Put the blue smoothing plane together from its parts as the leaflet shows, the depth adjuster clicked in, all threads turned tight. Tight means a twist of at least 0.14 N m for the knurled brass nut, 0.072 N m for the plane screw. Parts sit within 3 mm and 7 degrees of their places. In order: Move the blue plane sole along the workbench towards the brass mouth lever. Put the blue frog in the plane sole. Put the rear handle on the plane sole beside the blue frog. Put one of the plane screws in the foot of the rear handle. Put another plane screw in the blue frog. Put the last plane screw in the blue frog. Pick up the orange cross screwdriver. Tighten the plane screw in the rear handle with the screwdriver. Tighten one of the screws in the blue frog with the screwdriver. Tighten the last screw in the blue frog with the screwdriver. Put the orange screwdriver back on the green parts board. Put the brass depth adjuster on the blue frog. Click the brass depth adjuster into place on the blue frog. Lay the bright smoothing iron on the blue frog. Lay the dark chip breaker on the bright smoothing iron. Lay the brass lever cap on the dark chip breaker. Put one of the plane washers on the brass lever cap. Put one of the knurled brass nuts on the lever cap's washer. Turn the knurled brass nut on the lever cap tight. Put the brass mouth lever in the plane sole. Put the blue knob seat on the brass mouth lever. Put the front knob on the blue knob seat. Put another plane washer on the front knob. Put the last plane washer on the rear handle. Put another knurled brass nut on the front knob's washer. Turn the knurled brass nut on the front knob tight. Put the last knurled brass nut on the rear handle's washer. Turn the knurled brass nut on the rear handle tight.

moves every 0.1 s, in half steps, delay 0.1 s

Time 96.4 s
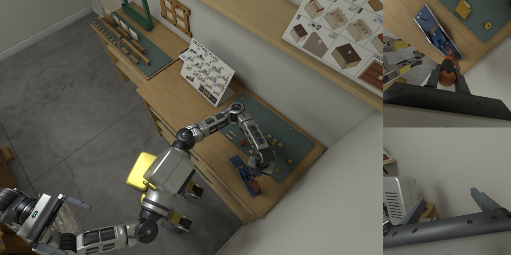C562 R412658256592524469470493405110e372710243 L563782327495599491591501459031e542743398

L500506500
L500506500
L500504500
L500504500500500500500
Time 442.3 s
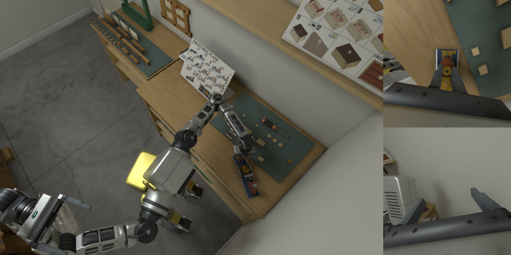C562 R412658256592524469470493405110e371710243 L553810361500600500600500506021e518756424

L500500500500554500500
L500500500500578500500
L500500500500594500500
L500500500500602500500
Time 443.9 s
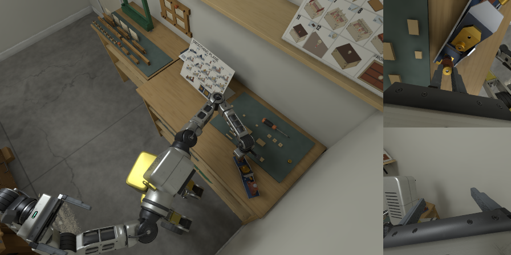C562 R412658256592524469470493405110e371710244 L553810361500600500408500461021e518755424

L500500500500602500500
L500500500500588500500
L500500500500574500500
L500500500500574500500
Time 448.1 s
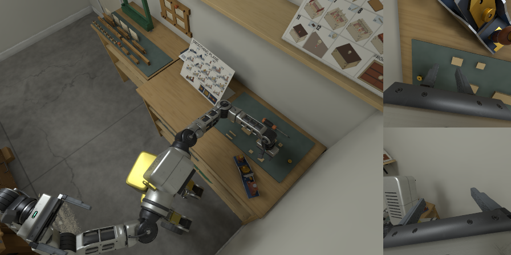C562 R412658256592524469470493405110e371710244 L592808358514597483426522563041e530762412

L565506495479426506500
L565504495478426507500
L566504494477428509500
L566504494477428509500
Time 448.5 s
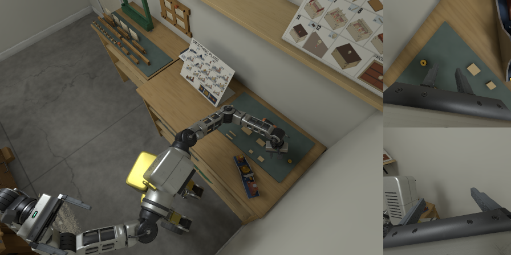C562 R412658256592524469470493405110e371710244 L606809357520595477403523510041e534765405

L565504495477428512500
L564504497475430513500
L562504496474434512500
L552506495478444510500
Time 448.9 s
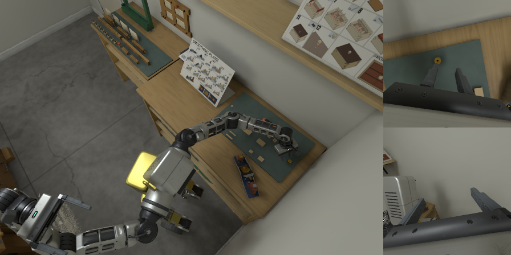C562 R412658256592524469470493405110e371710244 L620810356525592471411510456041e540767395

L537508497485460508500
L523512498492476503500
L508520499
L502518501
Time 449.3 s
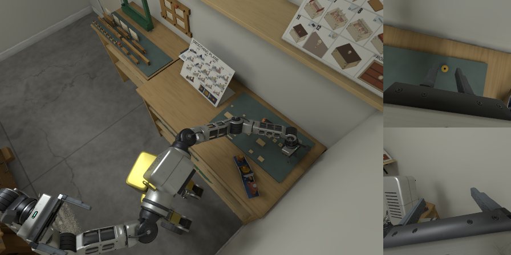C562 R412658256592524469470493405110e371710244 L628813355528591469425500433041e542767390

L500510500500500500500
hold
hold
hold
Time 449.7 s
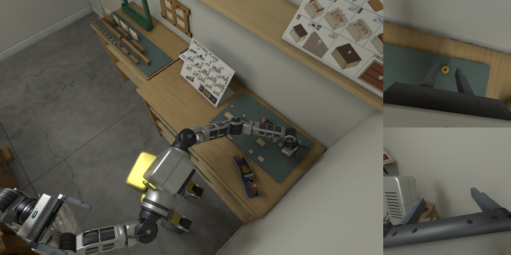C562 R412658256592524469470493405110e371710244 L628814355528591469425500433041e542767390

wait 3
L500508500
L500518500
L500534500
L502544501
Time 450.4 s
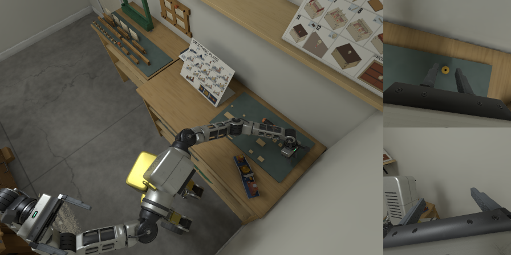C562 R412658256592524469470493405110e371710244 L628818355528591469425500433041e542769389

L502538501
L500524500
L501510498
L500504500
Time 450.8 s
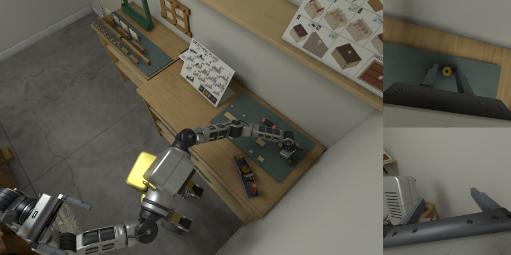C562 R412658256592524469470493405110e371710244 L628824356528591469425500433041e542771388

hold
hold
L500500500500500500472
hold
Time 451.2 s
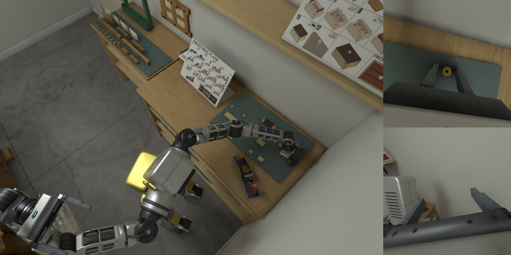C562 R412658256592524469470493405110e371710244 L628824356528591469425500433041e542771388

hold
hold
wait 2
L500488500500500500490
L497478497
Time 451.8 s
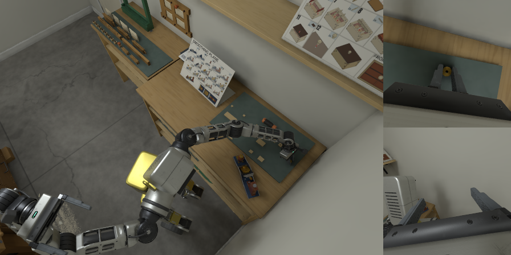C562 R412658256592524469470493405110e371710244 L628824356528591469425500433021e542770388

L482472490500504500500
L463470479500508500500
L438464465500514500500
L416458451502518501500
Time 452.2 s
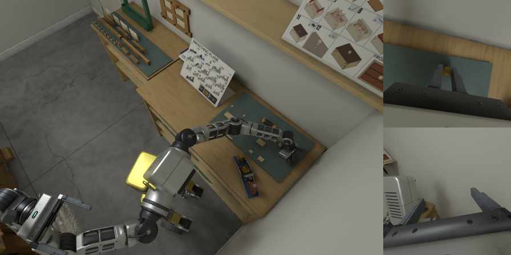C562 R412658256592524469470493405110e371710244 L622818352527591468423501436021e538770396

L401452443500520503500
L395450441500522503500
L395450441499524502500
L395450438499524502500
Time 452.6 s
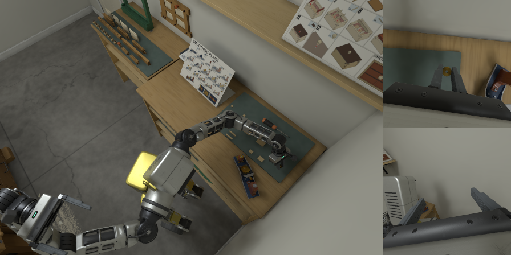C562 R412658256592524469470493405110e371710244 L601807340522591465414501449021e533769405

L395450438499522502500
L396448439499522502500
L399450442499522502500
L407454446499520502500
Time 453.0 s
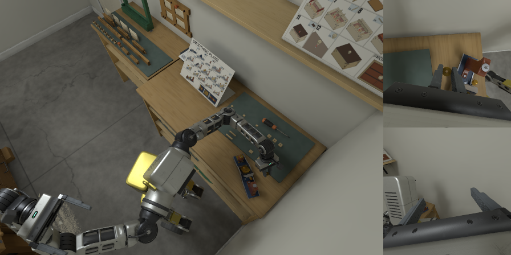C562 R412658256592524469470493405110e371710244 L578797327516591461407501464021e533767407

L429468457499516502500
L452484469500510500500
L475504483499506502500
L491516495
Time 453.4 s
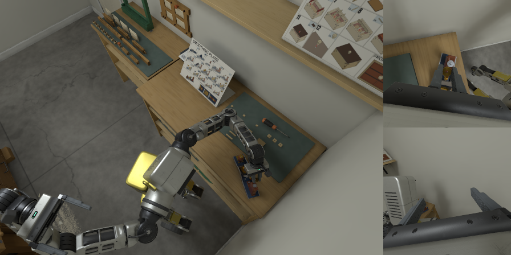C562 R412658256592524469470493405110e371710244 L564791319511591460404500474021e535767404

hold
hold
L501500498
hold
hold
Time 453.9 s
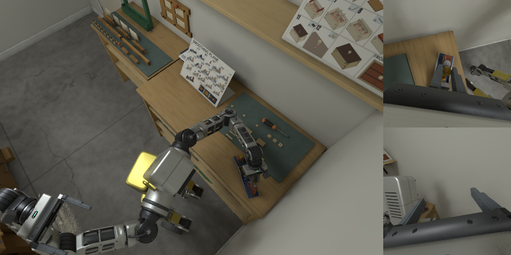C562 R412658256592524469470493405110e371710244 L564793318511591459403500474021e534768405

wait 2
L502500494
L505500485
L507502480
L506502478
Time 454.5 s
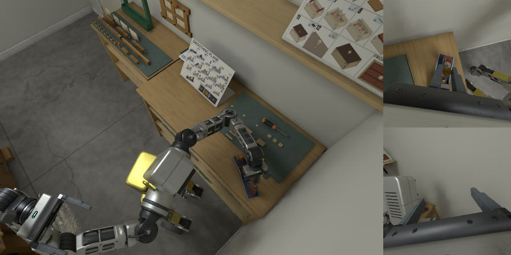C562 R412658256592524469470493405110e371710244 L565793316511591459403500474021e536768402

L502504486
L501506496
L500510500
L500514500
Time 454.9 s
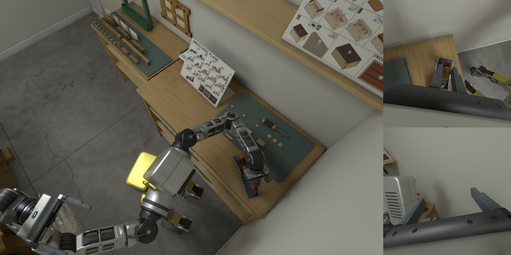C562 R412658256592524469470493405110e371710244 L565795314511591459403500474021e536769400

L500512500
L500508500
hold
L501502498
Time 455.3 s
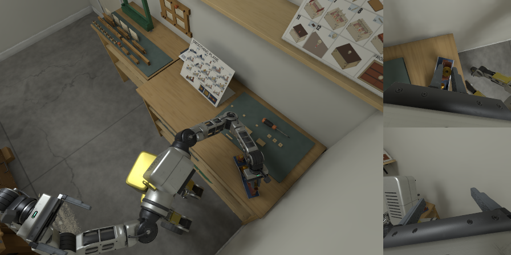C562 R412658256592524469470493405110e371710244 L565797314511591459403500474021e536770401

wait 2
L500502503523494507510
L499504507546484514508
L499506507555472519500e549466416
L497502503550458519500e544442425
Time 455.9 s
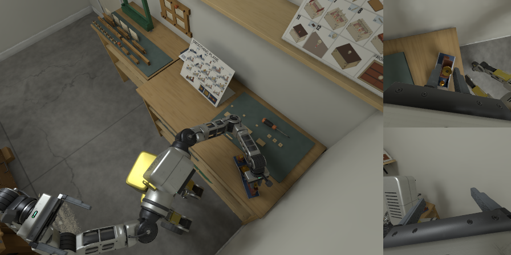C562 R412658256592524469470493405110e371710244 L565797315506598480406499466029e543766389

L499498502531446513500e528440458
L502498501510434506500e512450492
L502500501502416501500
L500500500498402499500
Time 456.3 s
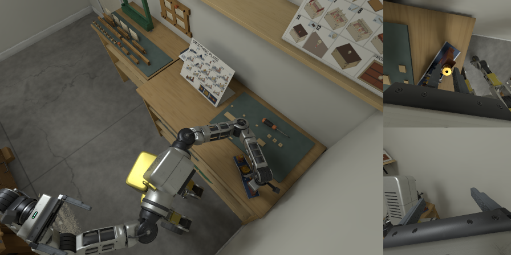C562 R412658256592524469470493405110e371710243 L565797315500600500430500429029e547756383

L498502499498396499500
L500500500500394500500
L500500500500394500500e500500500
L500500500500394500500
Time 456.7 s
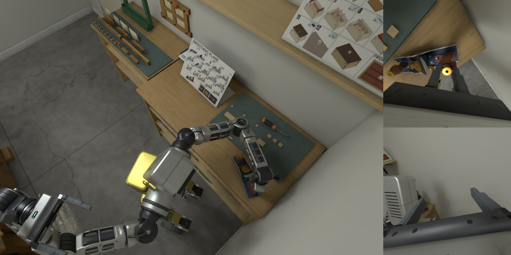C562 R412658256592524469470493405110e371710243 L565798315500600500501500400029e547757383

L500500500500392500500
L500500500500392500500e502488501
L500500500500394500500
L500500500501396498500
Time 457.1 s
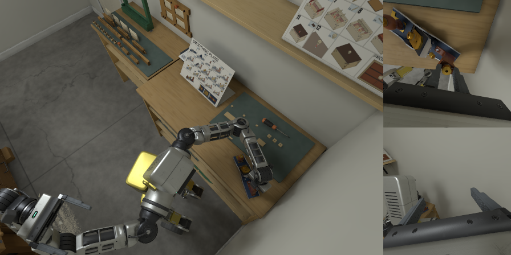C562 R412658256592524469470493405110e371710243 L565798315500600500573500431029e547756384

L498502499500410500500
L500500500500430500500
L502498501500460500500
hold
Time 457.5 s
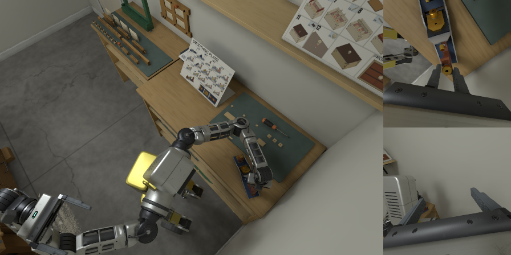C562 R412658256592524469470493405110e371710243 L565798315500600500599500485029e547757384

hold
L500500500500500500500
hold
L500500500500506500487
L500500500500530500500
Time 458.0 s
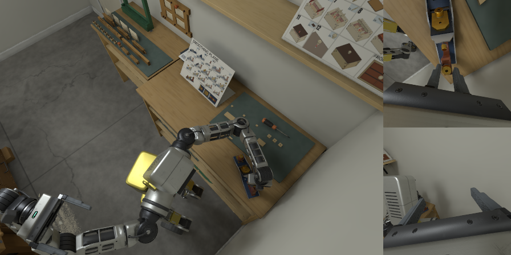C562 R412658256592524469470493405110e371710243 L565798315500600500599500487028e547757383

L500502500500558500500
L500502500500586500500
L500500500500604500494e502488501
L500500500500610500500
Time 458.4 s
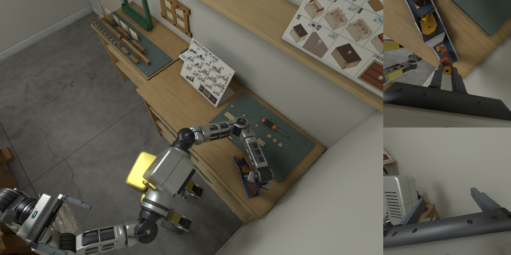C562 R412658256592524469470493405110e371710243 L565798315500600500580500441021e547756384

L500502500500612500500
L500502500500612500500
L501502498500612500500
L501502498502612501500
